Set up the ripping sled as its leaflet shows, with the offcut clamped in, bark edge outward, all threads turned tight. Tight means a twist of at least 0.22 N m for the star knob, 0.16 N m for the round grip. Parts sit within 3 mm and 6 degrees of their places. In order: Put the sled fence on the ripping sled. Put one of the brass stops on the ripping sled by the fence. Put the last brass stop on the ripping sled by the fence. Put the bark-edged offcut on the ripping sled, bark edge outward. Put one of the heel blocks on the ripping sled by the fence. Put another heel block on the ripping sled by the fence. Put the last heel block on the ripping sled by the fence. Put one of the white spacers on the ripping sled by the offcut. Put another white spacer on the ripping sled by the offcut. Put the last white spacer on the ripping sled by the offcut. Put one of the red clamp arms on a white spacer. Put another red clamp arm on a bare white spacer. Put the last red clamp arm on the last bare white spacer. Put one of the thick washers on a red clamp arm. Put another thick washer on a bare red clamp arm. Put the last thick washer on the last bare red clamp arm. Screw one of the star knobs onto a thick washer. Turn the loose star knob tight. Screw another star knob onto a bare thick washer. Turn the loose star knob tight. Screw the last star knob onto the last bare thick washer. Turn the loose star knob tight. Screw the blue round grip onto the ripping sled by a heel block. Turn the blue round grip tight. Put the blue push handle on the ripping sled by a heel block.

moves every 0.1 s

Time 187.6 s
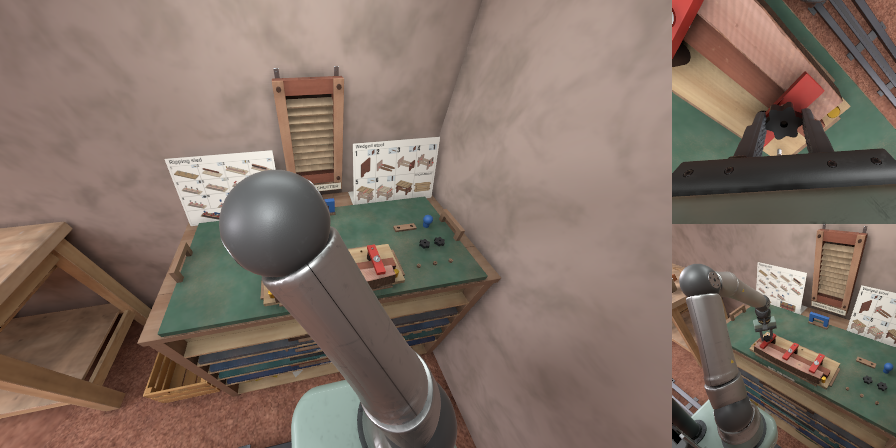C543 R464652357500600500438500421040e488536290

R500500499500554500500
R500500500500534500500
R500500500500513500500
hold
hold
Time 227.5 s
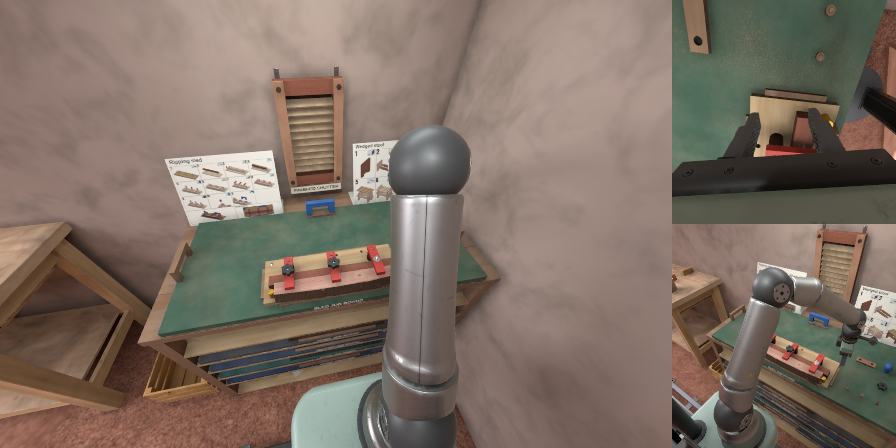C543 R563643387500600499544500410055e531536316

R539501515500466500500
R539501515501466500500
R540501515501466500500
R540501515500466500500
R540501515500466500500
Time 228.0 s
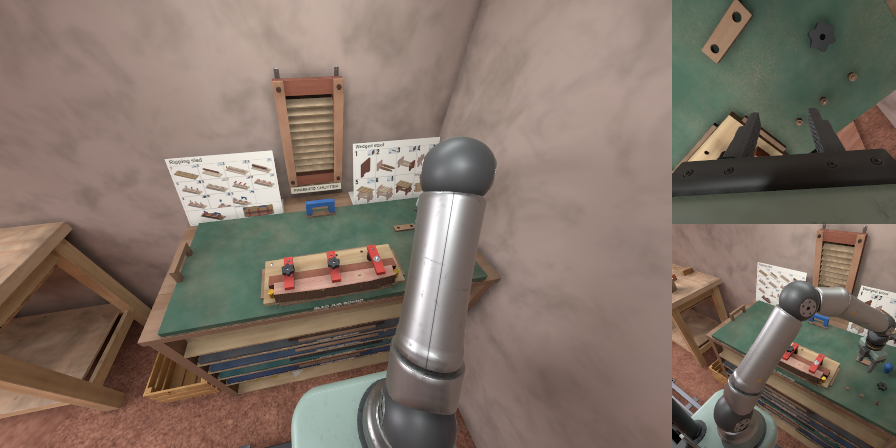C543 R585644396500600500589500455055e546542324

R539501515500466500500
R537503514501466500500
R534507514501466500500
R529516511500472499500
R524525509500481499500
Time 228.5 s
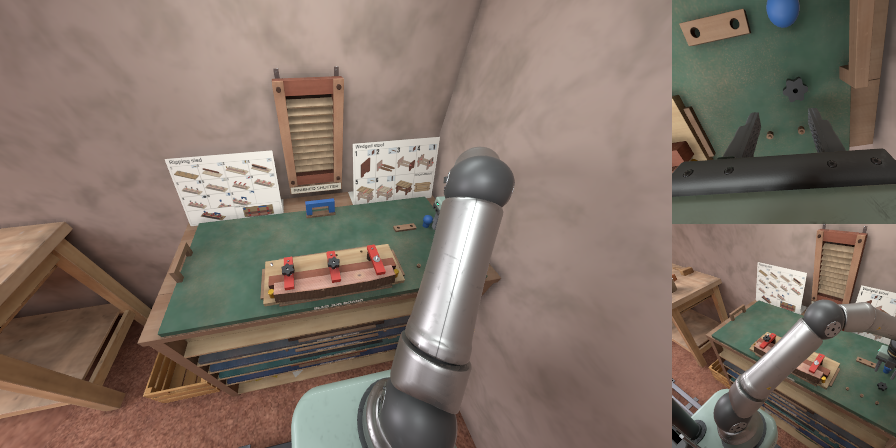C543 R604649403500600500599500512055e561552330

R515528506500489500500
R507524503
R501515501
hold
hold
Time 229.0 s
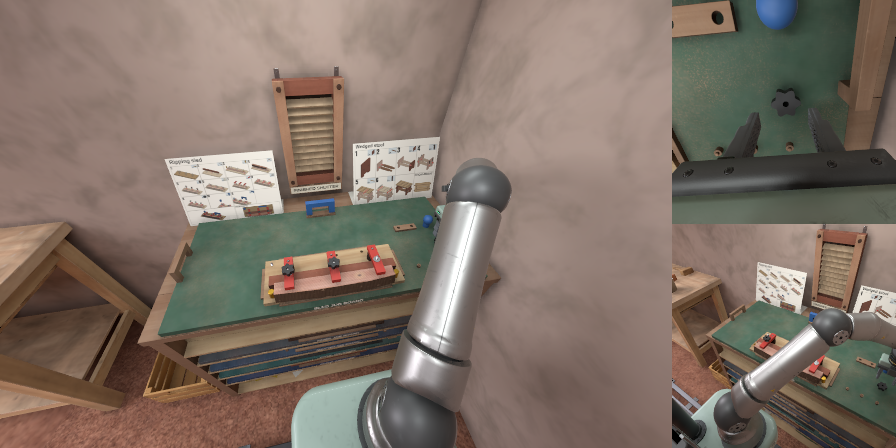C543 R607657404500600500598500518055e566559334

hold
R501508500
R502516500
R501522501
R501523501501501500500
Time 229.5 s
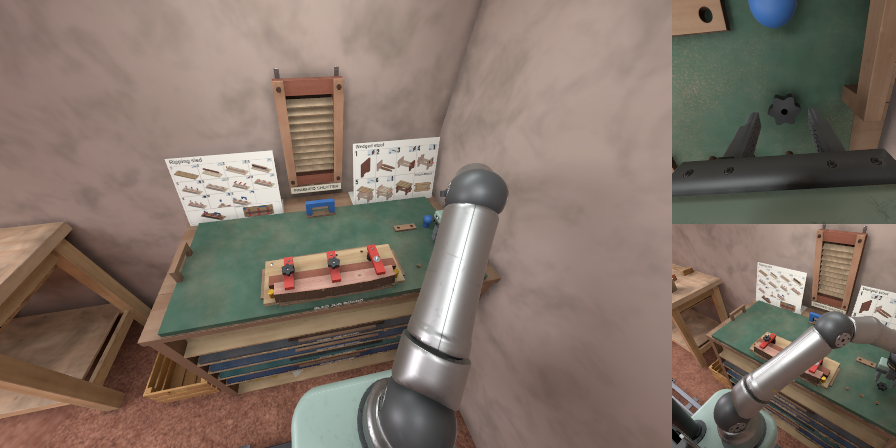C543 R607665404500600500598500518055e567562336

R501522500
R500517500
R499510500
R500503500
hold
hold
